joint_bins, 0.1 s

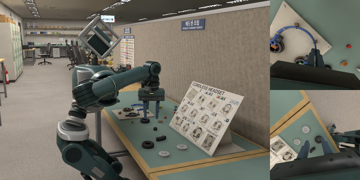R joints 77 120 -54 130 -69 104 -55, 198 -452 182, 0 0 -100, -94 35 0, 39. L joints 85 35 -85 116 -93 93 110, 384 95 55, 0 -1 -100, 50 -87 1, 5. Torso joints 271. Base. Camera -196 -1419 517, 31 93 -21, 95 -31 0

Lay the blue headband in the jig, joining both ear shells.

128 128 128 128 128 128 128 91 128 128 127 128 127 128 128 0 128 128 128 128
